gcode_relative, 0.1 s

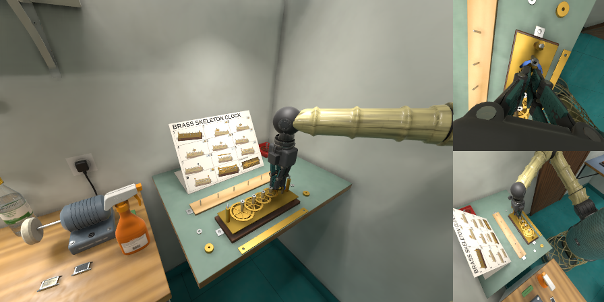R 593 -344 952, 0 0 -100, -96 -29 0, 6. Base. Camera 138 -25 1351, 86 -24 -46, -27 -96 0

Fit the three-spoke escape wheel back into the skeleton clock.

G91 G1 X0.0 Y0.1 Z-0.7 A0.0 B0.0 C0.0 S0.0
